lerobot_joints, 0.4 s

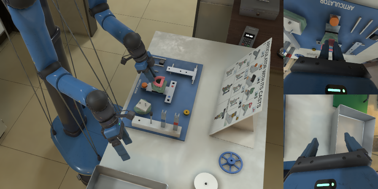R joints 21 -6 115 0 -75 132, 490 -374 162, 54 -20 -82, 32 -85 42, 86. L joints -35 -6 109 -15 -84 39, 428 44 100, 40 4 -92, -9 100 0, 17. Torso joints 834. Base. Camera 769 -832 1157, -26 56 -78, 92 39 -2
{"right_j1.pos": 21.2, "right_j2.pos": -5.8, "right_j3.pos": 115.4, "right_j4.pos": 0.2, "right_j5.pos": -74.7, "right_j6.pos": 132.5, "right_grip.pos": 92, "left_j1.pos": -34.9, "left_j2.pos": -6.3, "left_j3.pos": 108.6, "left_j4.pos": -15.2, "left_j5.pos": -84.0, "left_j6.pos": 39.4, "left_grip.pos": 18, "t1.pos": 833.8, "forward.pos": 0.0, "left.pos": 0.0, "turn_left.pos": 0.0}

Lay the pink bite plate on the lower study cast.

{"right_j1.pos": 21.2, "right_j2.pos": -5.8, "right_j3.pos": 115.4, "right_j4.pos": 0.2, "right_j5.pos": -74.7, "right_j6.pos": 132.5, "right_grip.pos": 92, "left_j1.pos": -35.1, "left_j2.pos": -6.2, "left_j3.pos": 107.9, "left_j4.pos": -15.6, "left_j5.pos": -83.8, "left_j6.pos": 40.7, "left_grip.pos": 13, "t1.pos": 833.8, "forward.pos": -0.1, "left.pos": -0.1, "turn_left.pos": 0.0}
